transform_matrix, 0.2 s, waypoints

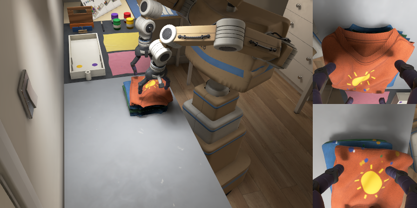R 365 -163 886, 0 0 -100, -92 39 0, 73, tips 0 -45 146, 0 44 146. L 409 -27 886, -9 -27 -96, 96 -29 0, 104, tips 0 61 146, 0 -60 147. Base. Camera 946 727 1584, -45 -61 -65, -82 57 4
right matrix: -0.386 -0.923 -0.004 0.365 -0.923 0.386 0.000 -0.163 0.001 0.004 -1.000 0.886; gripper: 0.073; thumb: 0.000 -0.045 0.146; index: 0.000 0.044 0.146
left matrix: 0.279 0.956 -0.089 0.409 0.916 -0.292 -0.275 -0.027 -0.289 -0.005 -0.957 0.886; gripper: 0.104; thumb: 0.000 0.061 0.146; index: 0.000 -0.060 0.147
base: 0.000 0.000 0.000

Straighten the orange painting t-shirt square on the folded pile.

right matrix: -0.417 -0.909 -0.003 0.361 -0.909 0.417 0.001 -0.163 0.000 0.003 -1.000 0.883; index: 0.000 0.045 0.147
left matrix: 0.299 0.950 -0.090 0.412 0.909 -0.312 -0.276 -0.028 -0.290 0.001 -0.957 0.883
